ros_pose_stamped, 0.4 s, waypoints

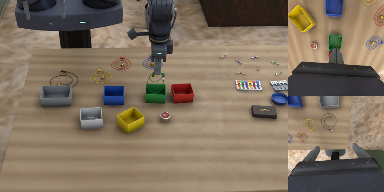R 441 -63 231, 0 0 -100, 0 -100 0, 110. L 653 305 118, 0 0 -100, -99 13 0, 2. Camera 1771 104 942, -76 11 -64, 12 99 2
right_pose: {position: {x: 0.4412, y: -0.0626, z: 0.2314}, orientation: {x: 1.000, y: 0.000, z: -0.001, w: 0.001}}
right_gripper: {position: 0.1100}
left_pose: {position: {x: 0.6526, y: 0.3052, z: 0.1178}, orientation: {x: 0.658, y: -0.753, z: 0.001, w: 0.001}}
left_gripper: {position: 0.0017}

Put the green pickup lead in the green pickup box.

right_pose: {position: {x: 0.4412, y: -0.0624, z: 0.2313}, orientation: {x: 1.000, y: 0.000, z: -0.001, w: 0.000}}
left_pose: {position: {x: 0.6532, y: 0.3052, z: 0.0770}, orientation: {x: 0.663, y: -0.749, z: -0.001, w: -0.001}}
left_gripper: {position: 0.0000}
